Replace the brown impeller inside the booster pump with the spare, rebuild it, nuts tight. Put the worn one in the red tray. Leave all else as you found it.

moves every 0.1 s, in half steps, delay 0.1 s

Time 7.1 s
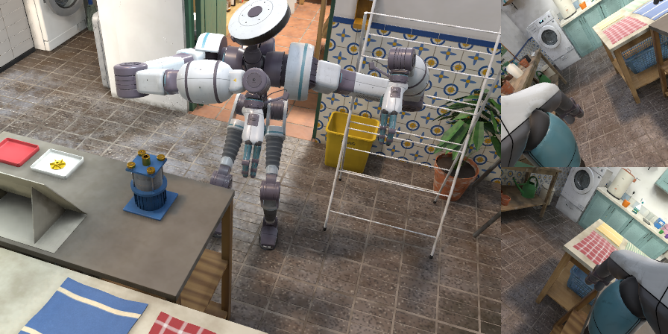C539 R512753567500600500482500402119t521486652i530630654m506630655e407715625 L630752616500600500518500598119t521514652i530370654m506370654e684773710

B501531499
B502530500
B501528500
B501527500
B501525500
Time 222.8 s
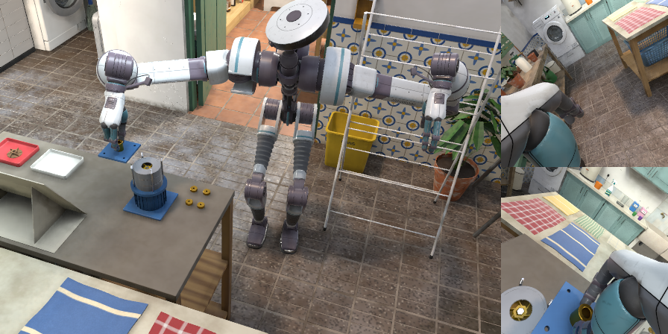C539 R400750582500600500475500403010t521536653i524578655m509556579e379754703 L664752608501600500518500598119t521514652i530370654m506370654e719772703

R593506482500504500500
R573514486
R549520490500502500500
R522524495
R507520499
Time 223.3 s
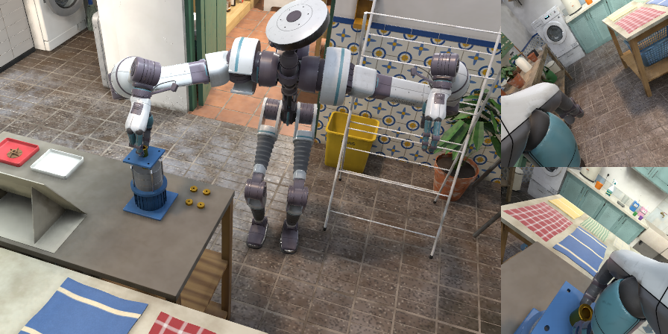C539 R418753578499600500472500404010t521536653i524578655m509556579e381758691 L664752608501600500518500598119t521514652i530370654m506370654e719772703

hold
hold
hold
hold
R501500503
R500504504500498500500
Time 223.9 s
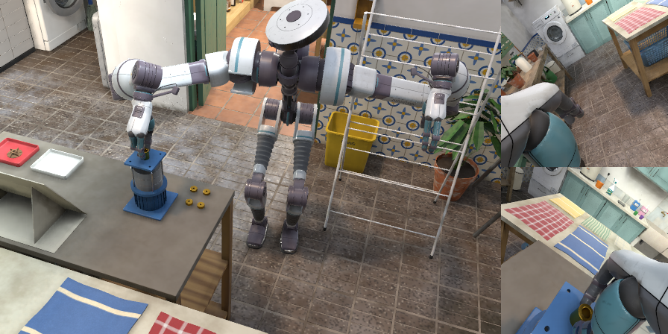C539 R419755578500600500472500404010t521536653i524578655m509556579e381759692 L664752608500600500518500598119t521514652i530370654m506370654e719772703

R501508507500496500500
R502510505500496500500
R501510503
R499508502
R499510502
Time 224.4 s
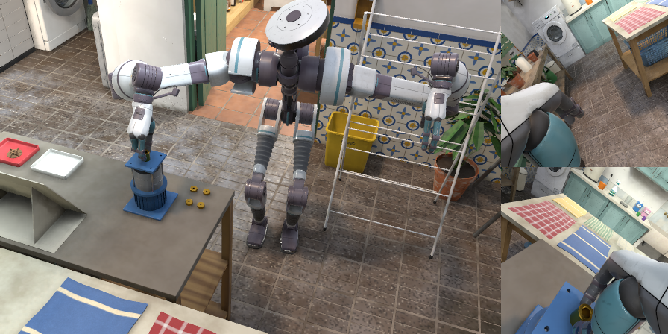C539 R419758579500600500474500403010t521536653i524578655m509556579e381759694 L664752608500600500518500598119t521514652i530370654m506370654e719772703

R502510501
R502510501
R500510500
R500510500
R500510500
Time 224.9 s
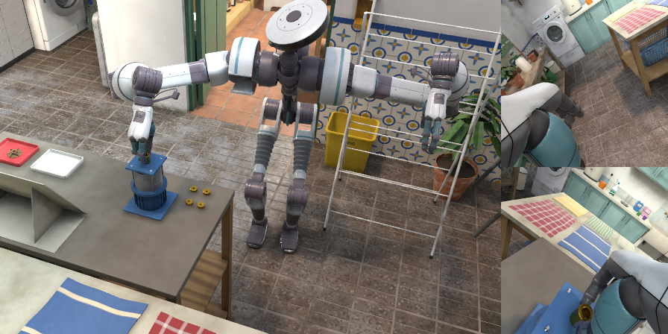C539 R419761579500600500474500403010t521536653i524578655m509556579e380760695 L664752608500600500518500598119t521514652i530370654m506370654e719772703

R500510500
hold
hold
Rt503522493
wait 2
Rt501511497i501489497
Rt499500500i500499500
Rt500499500i500501500
R500502500
Rt501500500i500501500
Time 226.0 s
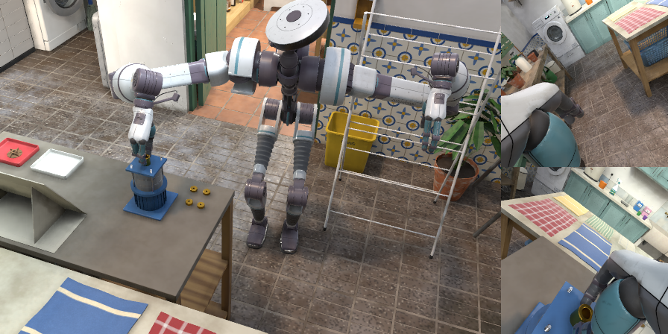C539 R419762579500600500474500403013t521534653i524579655m509556579e380760696 L664752608500600500518500598119t521514652i530370654m506370654e719772703

Rt500499500
Rt500495500i499505500m500500501
Rt500491500i498510500m500499506
Rt501493500m500500507
R500492500t500497500i499505500m500500507
R502470501m500500507e501488489
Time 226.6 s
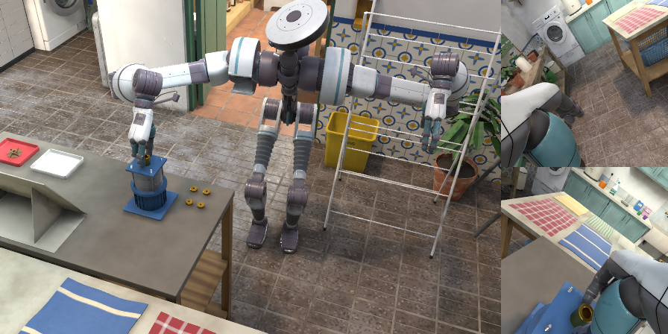C539 R419763579500600500474500403024t521527653i522588655m509555584e380760696 L664752608500600500518500598119t521514652i530370654m506370654e719772703

R505452503t500501500i500499500m500499506
R518448509
R538464518m500500503
R563486530
R583510539
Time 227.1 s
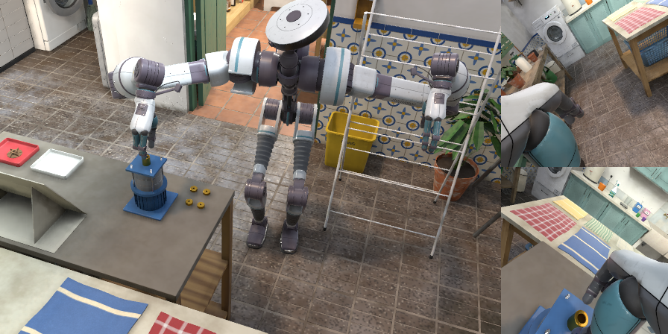C539 R423754581500600500474500403024t521527653i522589655m509554592e381758692 L664752608501600500518500598119t521514652i530370654m506370654e719772703

R593536542
R590558543
R583574539e500514509
R572586534501498498500
R561596529
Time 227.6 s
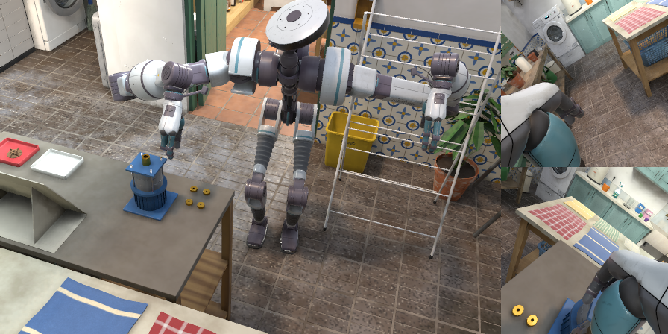C539 R444763591499600499474499403024t521527653i522589655m509554593e381760692 L664752608500600500518500598119t521514652i530370654m506370654e719772703

R549604523
R536606517
R525602512
R516590508e500518522
R507572503501500498500e500512520
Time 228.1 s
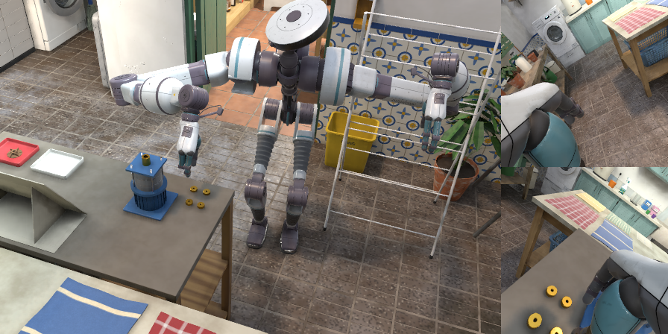C539 R455788596499600500475499403024t521527653i522589655m509554593e381767697 L664752608500600500518500598119t521514652i530370654m506370654e719772703

R504552502e500508513
R502534501
hold
hold
R499500502
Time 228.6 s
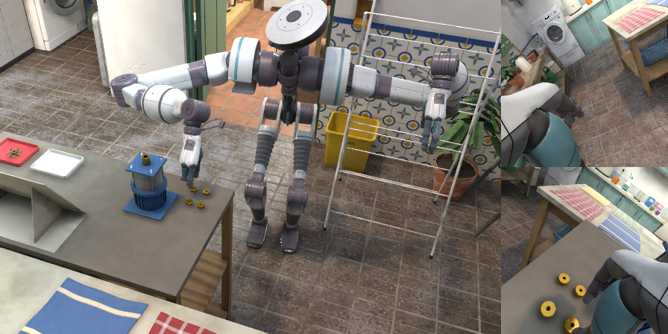C539 R456800596500600500475500403024t521527653i522589655m509554593e381770701 L664752608500600500518500598119t521514652i530370654m506370654e719772703

hold
Rt500501500i500498500
R499512502t500502500i500496500
R498526504t500501500i500499500
R498538504
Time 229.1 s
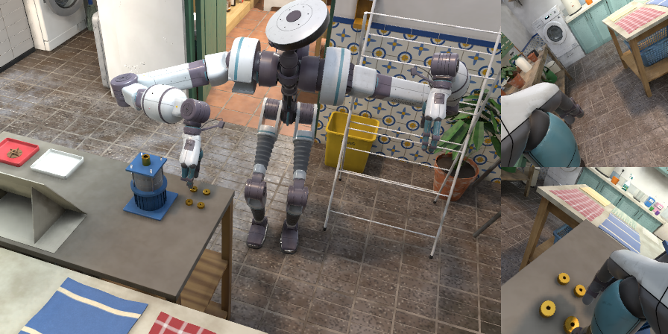C539 R456801597500600500475500403023t521528653i522587655m509554593e381770701 L664752608500600500518500598119t521514652i530370654m506370654e719772703

R499540502
R499538502
R500528500
R500514500
hold
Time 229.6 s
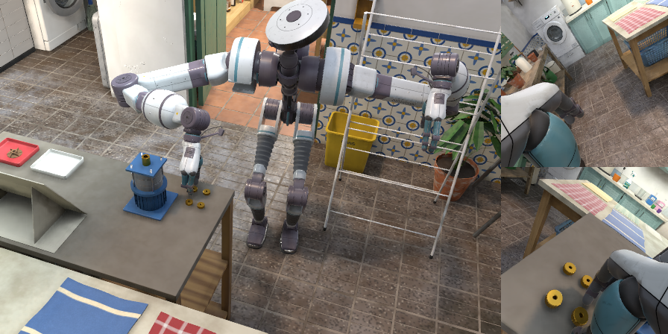C539 R456810597500600500475500403022t521529653i522587655m509554593e381772704 L664752608500600500518500598119t521514652i530370654m506370654e719772703

hold
R500500500
hold
Rt500502500i500496500
Rt500504500i501494500
Rt500504500i501494500
Rt500504500i501494500
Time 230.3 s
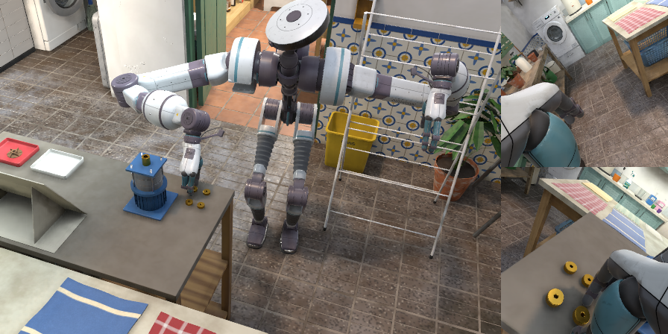C539 R456811597500600500475500403019t521530653i523584655m509554593e381772704 L664752608500600500518500598119t521514652i530370654m506370654e719772703

Rt500504500i501494500
Rt500504500i501494500
Rt500501500i500499500
Rt500504499i500494498m500500499
Rt500509498i501489497m500500496
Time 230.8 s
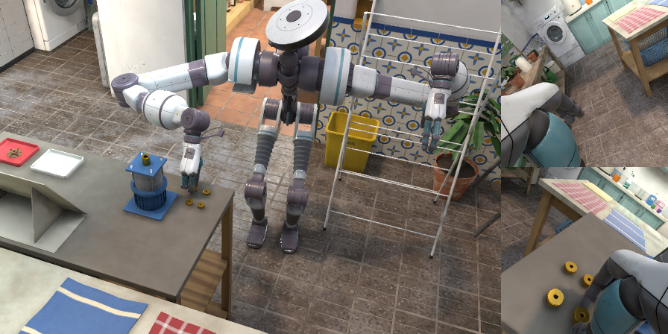C539 R456810597500600500475500403013t521534653i524579656m509554593e381772704 L664752608500600500518500598119t521514652i530370654m506370654e719772703

Rt501514496i502485495
Rm500500496
R500496500t501515496i502486496m500500496
R500486500m500500496
R500466500500498500500m500500496
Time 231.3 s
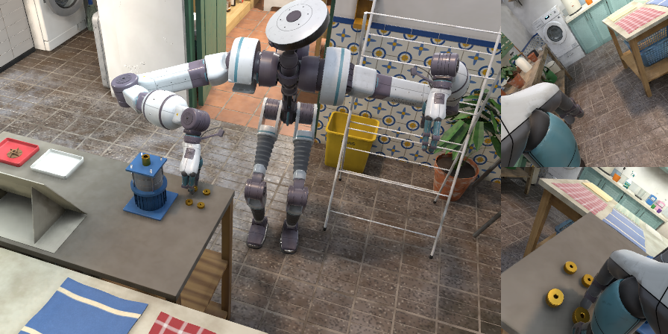C539 R456810597500600500475500403011t521535653i524577655m509555587e381772704 L664752608500600500518500598119t521514652i530370654m506370654e719772703

R498442499500496500500
R496416498500492500500t502514497m500500496e496472489
R490398493500488500500e494464490
R483390490500482500500m500500496
R476390486500478500500
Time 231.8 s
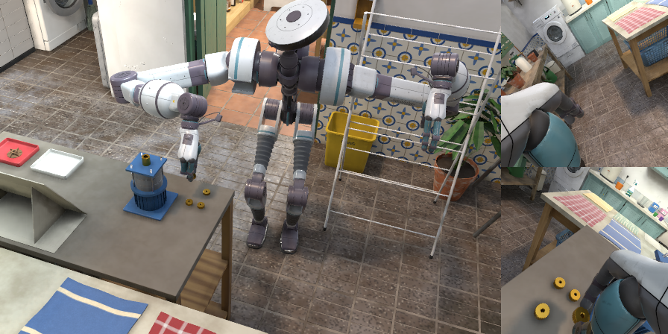C539 R455792597500600500481500402011t521535653i523577655m509555581e380767702 L664752608500600500518500598119t521514652i530370654m506370654e719772703

R464394483500476500500m500501498
R455398479502472501500
R445404472502468501500
R440412467500464500500
R433424464501462498500
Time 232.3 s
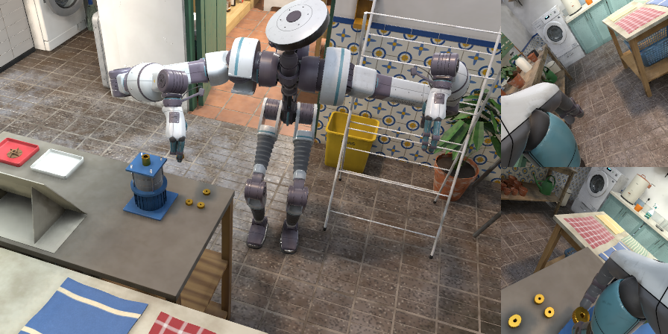C539 R444766591499600500506500400011t521535653i523577655m509556579e380760700 L664752608500600500518500598119t521514652i530370654m506370654e719772703

R430436465501462498500
R429448464500462500500e503492479
R429458464497462501500
R429468464499462502500
R431480463500462500500
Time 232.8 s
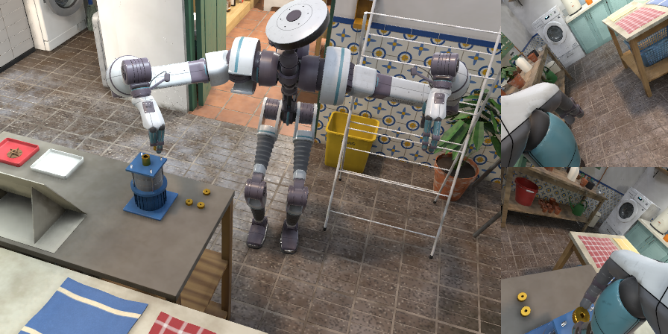C539 R427752583500600499538500408011t521535653i523577655m509556579e380758695 L664752608500600500518500598119t521514652i530370654m506370654e719772703

R433486464500462500500
R437496465500462500500
R443506471501464503500
R452514475501466503500
R465522481501470503500
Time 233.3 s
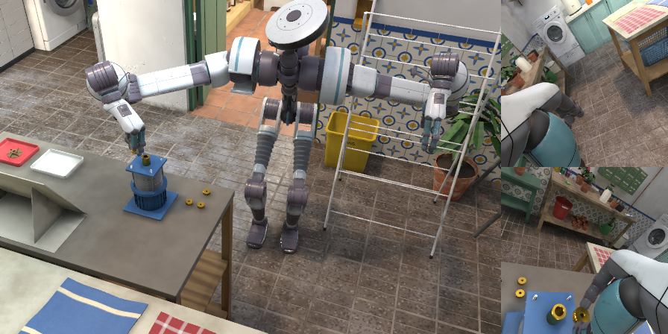C539 R411750574500600500566499425011t521535653i523577655m509556579e384760683 L664752608501600500518500598119t521514652i530370654m506370654e719772703

R479528488500478500500
R491530496500488500500
R496524500501496503500
hold
R500502500
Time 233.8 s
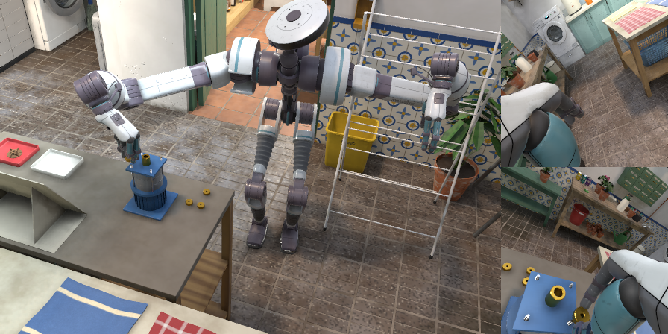C539 R407757572500600500576500435011t521535653i523577655m509556579e385762679 L664752608500600500518500598119t521514652i530370654m506370654e719772703

R502500501500500500500
hold
R500500500
R500502500
R502508501
R502512501
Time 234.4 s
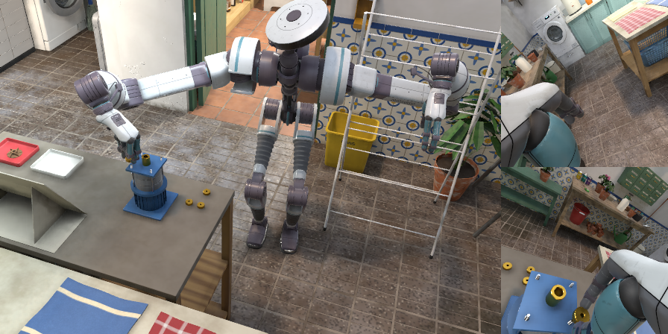C539 R407757572500600500576500435011t521535653i523577655m509556579e385762680 L664752608500600500518500598119t521514652i530370654m506370654e719772703

R501512503
R501512503
R501512503
R502512501
R502510501
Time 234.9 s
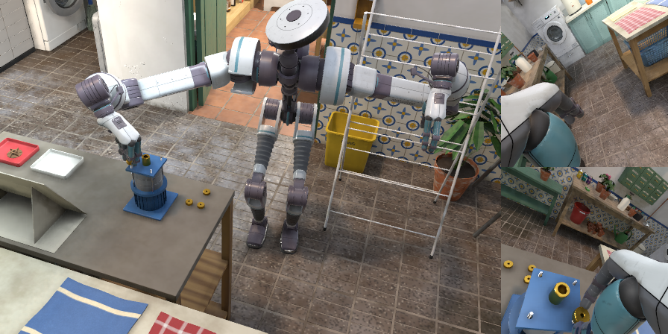C539 R408760573500600500576500435011t521535653i523577655m509556579e385763681 L664752608500600500518500598119t521514652i530370654m506370654e719772703

R500512500
R500512500
R500512500
R501510498
R500508500
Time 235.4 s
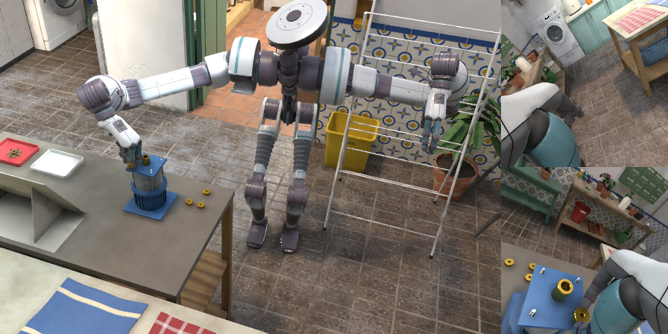C539 R408763573500600500576500435011t521535653i523577655m509556579e385765682 L664752608500600500518500598119t521514652i530370654m506370654e719772703

R500500500
hold
hold
hold
hold
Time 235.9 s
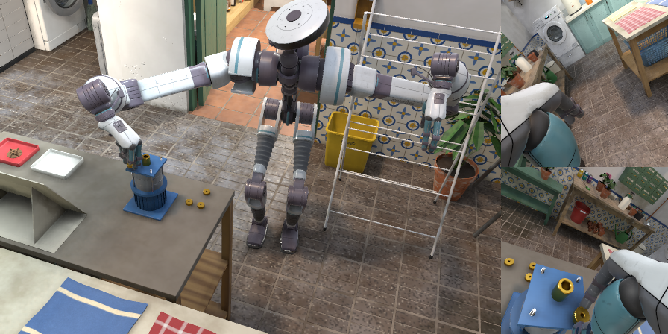C539 R408763573500600500576500435011t521535653i523577655m509556579e385765683 L664752608500600500518500598119t521514652i530370654m506370654e719772703

hold
R500500500500534500500
R500502500500570500500
R501502503498588499500
R502502501498584499500
R503502499498556499500
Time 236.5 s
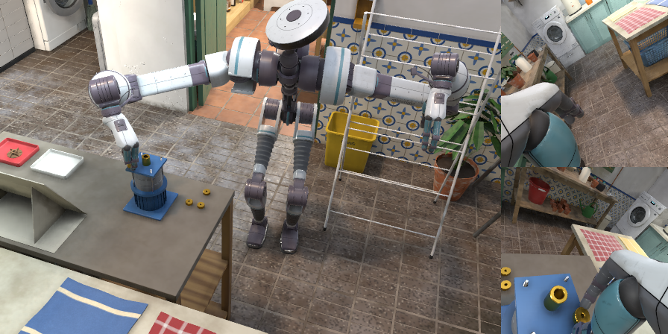C539 R408763573500600500540500408011t520535653i524577655m509556579e382763691 L664752608500600500518500598119t521514652i530370654m506370654e719772703

R503502499
hold
Rt505515496
hold
R501502503t502508498i501493498
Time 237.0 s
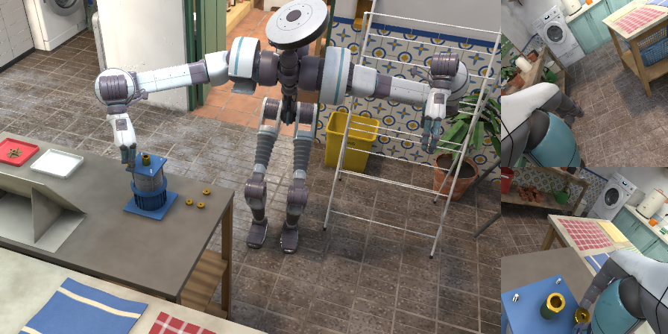C539 R407763573500600500524500403011t520534653i524576655m509556579e381762695 L664752608500600500518500598119t521514652i530370654m506370654e719772703

R498504510t499500500i500499500
R484504515t499499500i500501500
R464502514
R462504495t500499500
R483504461t500501500i501494499e508504460
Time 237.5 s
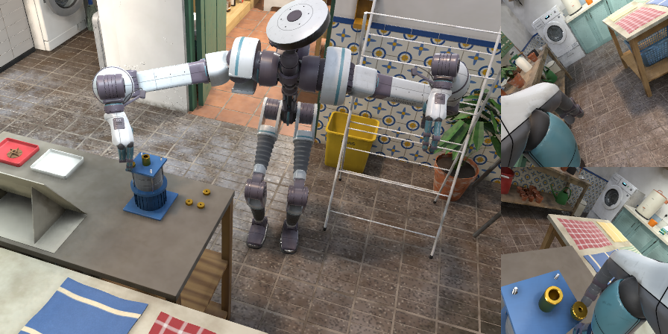C539 R404763574500600499524499403015t519534653i523583656m509556579e380762697 L665752608500600500518500598119t521514652i530370654m506370654e719772703

R514504456t500502500i500495499
R537500482t501502500i500501499m500501504
R549498510t501502500m500500506
R554496512t506504500i500502500
R547498518t512506501
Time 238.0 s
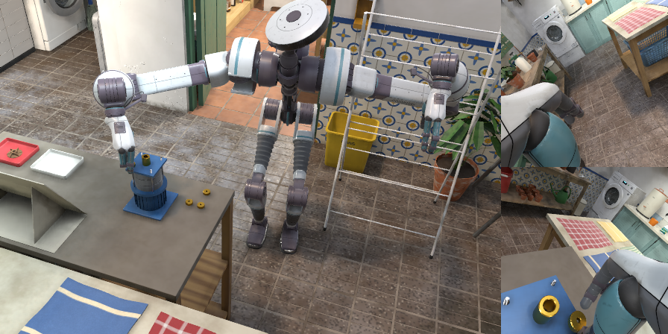C539 R408764571500600500524500403018t511529653i523579654m509556583e381762693 L664752608501600500519500598119t521514652i530370654m506370654e719772703

R524500538t513512500m500500503
R492500540t508514498
R464500516t501504499m500500503
R451500492t498499500m499500503
R443504489
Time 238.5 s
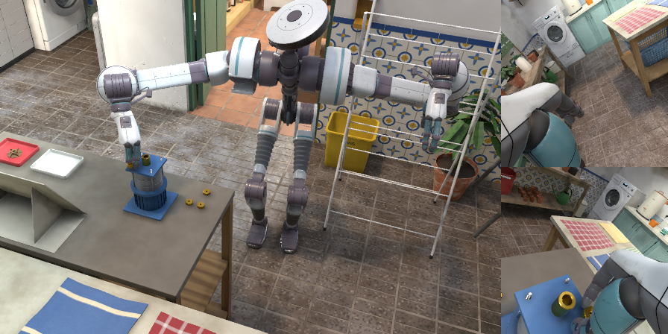C539 R409763576500600499524499403009t524540653i524582655m509556588e380761699 L664751609500600499518500598119t521514652i530370654m506370654e719772703

R455502483t497498500i499495499m500500502
R483500461i500494499m500499502
R515498459t499499500
R536502484i500499500m500500502
R547500509i500501500m500500502e498496510
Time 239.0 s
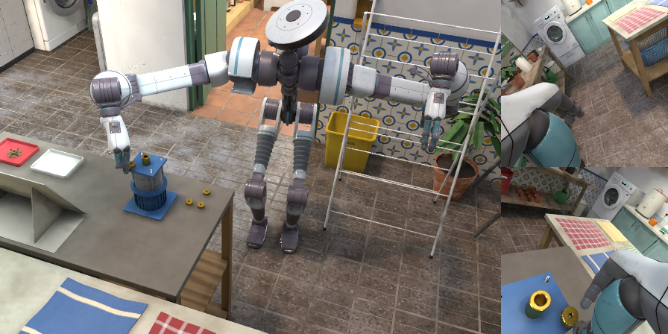C539 R404764569501600500524500403011t519535653i523578655m508555591e382763692 L664752608501600500518500598119t521514652i530370654m506370654e719772703

R557500511t506503500
R548500516t510506500
R525502536t512512499
R490502540t508513498
R465500517t501504499
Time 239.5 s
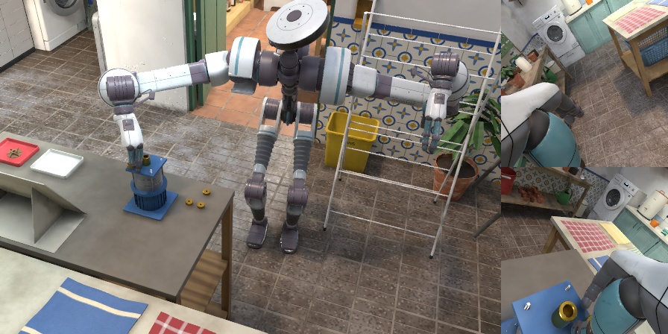C539 R413764575499600500524500403010t523537653i523579655m509555593e381762695 L665752608500600500518500598119t521514652i530370654m506370654e719772703

R452500493t498499500
R443502489t496497501
R453502482i500495499
R481500460i500493499
R515498459i500497500
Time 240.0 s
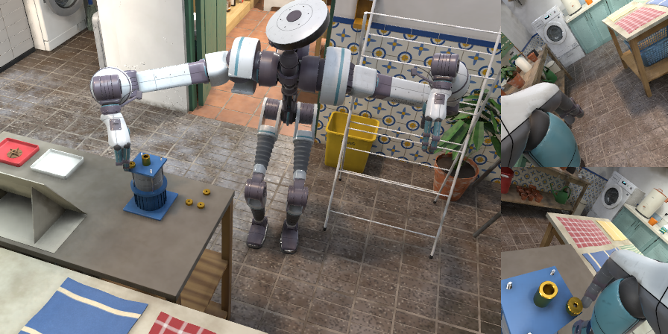C539 R402764573501600500524500403010t522537654i523580655m509555593e380762698 L664752608500600500519500598119t521514652i530370654m506370654e719772703

R538500485
R549500510i500501500
R557500511e499496502
R548500516t510507499
R523500535t512512498
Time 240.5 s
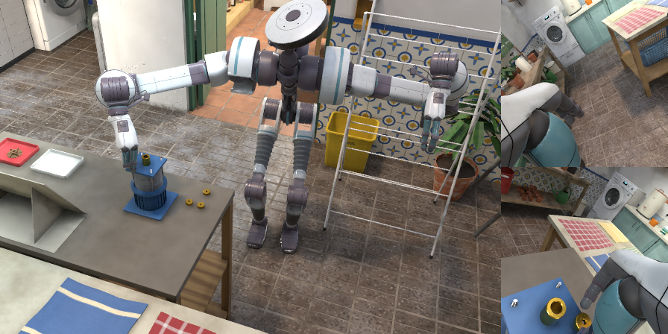C539 R410764572500600500524500403020t515526655i523579655m509555593e382763692 L663751608501600499519500598119t521514652i530370654m506370654e718772703

R491502538t508513497
R464500516t501503499
R452500495t498499500
R444502491t496497501
R455502483i500495499
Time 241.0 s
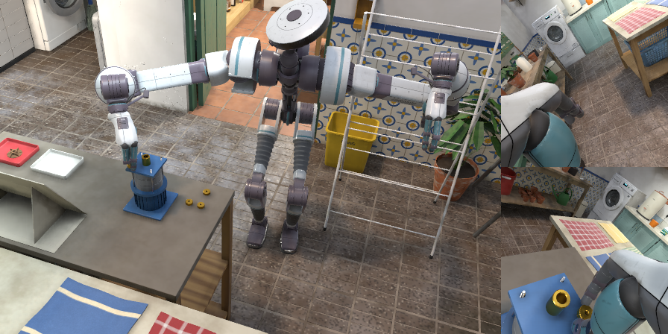C539 R407764575500600500524500403011t523539652i523584656m509555593e380762698 L665752608500600500518500598119t521514652i530370654m506370654e719772704

R481500460i500493499
R516498457
R537502482i500499500
R547500509i500501500
R557500511t506504500
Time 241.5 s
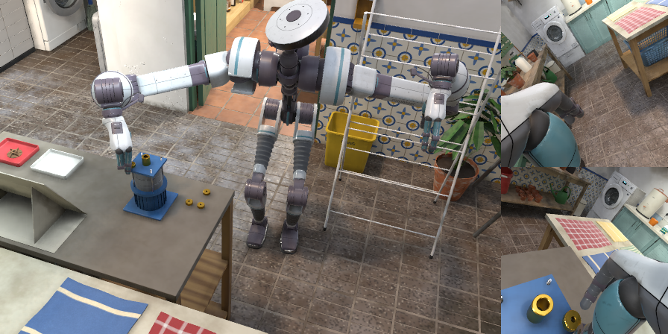C539 R406764570500600500524500403013t514533653i523578655m509555593e382763691 L664752607501600500519500598119t521514652i530370654m506370654e719772703

R550500517t511506500e497494512
R524502538t513512499
R490500540t508514498
R465500517t501504499
R452500493t497499500
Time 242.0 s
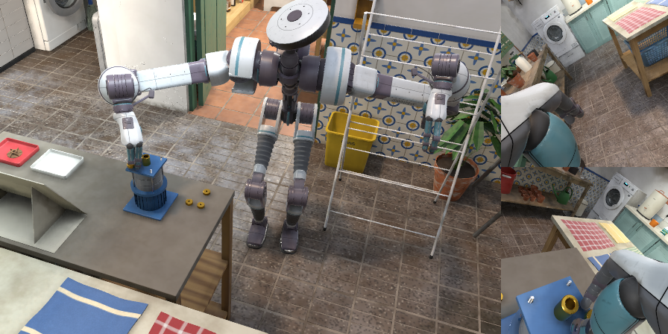C539 R411764576499600500524500403007t525540653i523579655m509555593e380761698 L665752608500600500518500598119t521514652i530370654m506370654e719772703

R443502489
R453502482
R481500460i500494499
R515498459t499499500
R539500483i500499500
